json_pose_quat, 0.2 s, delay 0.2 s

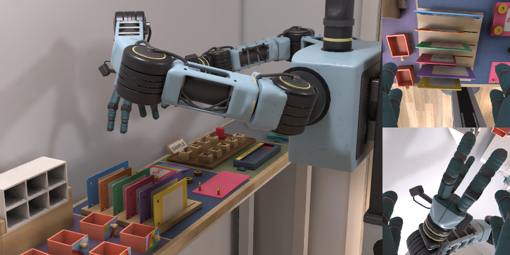R 480 84 1133, 34 94 -7, -83 27 -49, 112, tips 19 -66 131, 19 66 131, -19 66 131, -19 -66 131. L 483 161 1056, 0 0 -100, 0 -100 0, 112, tips 19 66 131, 19 -66 131, -19 -66 131, -19 66 131. Base. Camera -336 1298 1455, 48 -83 -29, -87 -50 -1
{"right": {"position": [0.480, 0.084, 1.133], "rotation": [0.641, -0.558, 0.472, 0.235], "gripper": 0.112, "thumb": [0.019, -0.066, 0.131], "index": [0.019, 0.066, 0.131], "middle": [-0.019, 0.066, 0.131], "ring": [-0.019, -0.066, 0.131]}, "left": {"position": [0.483, 0.161, 1.056], "rotation": [0.000, 1.000, 0.000, -0.001], "gripper": 0.112, "thumb": [0.019, 0.066, 0.131], "index": [0.019, -0.066, 0.131], "middle": [-0.019, -0.066, 0.131], "ring": [-0.019, 0.066, 0.131]}, "base": [0.000, 0.000, 0.000]}

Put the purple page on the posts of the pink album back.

{"right": {"position": [0.411, 0.029, 1.097], "rotation": [0.563, -0.729, 0.260, 0.289]}}
